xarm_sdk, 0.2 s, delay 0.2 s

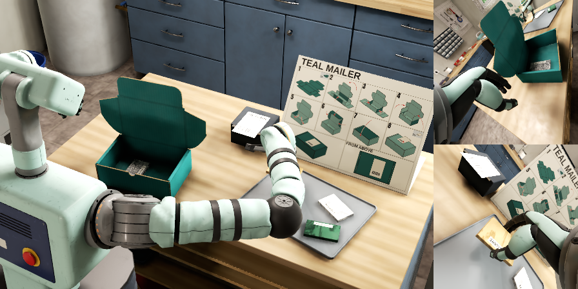R 599 -341 75, 1 0 -100, 100 4 1, 50, tips 13 8 105, 17 70 105, 4 70 106. L 434 271 172, -5 -14 -99, -79 62 -4, 24, tips 13 -21 105, 18 -58 106, 3 -57 105. Base. Camera -609 -815 1178, 68 39 -62, 48 -88 -2
right.set_servo_cartesian([598.9, -340.8, 75.4, 179.7, 0.2, 92.3])
right.set_gripper_position(523)
right.move_thumb(12.8, 7.7, 104.7)
right.move_index(17.2, 69.7, 105.3)
right.move_middle(3.8, 70.1, 105.6)
left.set_servo_cartesian([434.2, 271.3, 172.0, -177.4, -8.0, -128.4])
left.set_gripper_position(253)
left.move_thumb(12.7, -20.9, 104.6)
left.move_index(18.0, -57.7, 105.6)
left.move_middle(3.3, -57.3, 105.0)
base.move(0.0, 0.0, 0.0)

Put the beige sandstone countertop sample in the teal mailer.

right.set_servo_cartesian([561.8, -263.2, 101.3, 180.0, -0.2, 124.8])
right.set_gripper_position(367)
right.move_thumb(13.7, 28.5, 101.8)
right.move_index(16.8, 56.2, 103.5)
right.move_middle(3.9, 61.9, 104.4)
left.set_servo_cartesian([434.4, 271.7, 171.7, -177.5, -8.1, -128.4])
left.move_thumb(12.7, -21.0, 104.0)
left.move_index(17.9, -58.2, 105.5)
left.move_middle(3.0, -57.9, 105.8)
base.move(0.2, -0.1, 0.0)
